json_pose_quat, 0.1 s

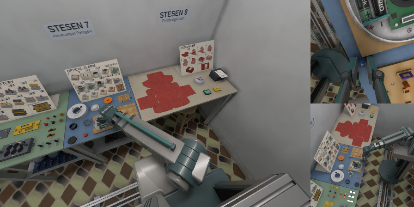R 472 297 21, 0 0 -100, 96 -29 0, 17. Base. Camera 24 144 830, 55 -21 -81, -35 -94 0
{"arm": {"position": [0.472, 0.297, 0.021], "rotation": [0.000, -0.804, -0.595, -0.001], "gripper": 0.017}, "base": [0.000, 0.000, 0.000]}

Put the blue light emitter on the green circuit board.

{"arm": {"position": [0.472, 0.298, 0.021], "gripper": 0.000}}
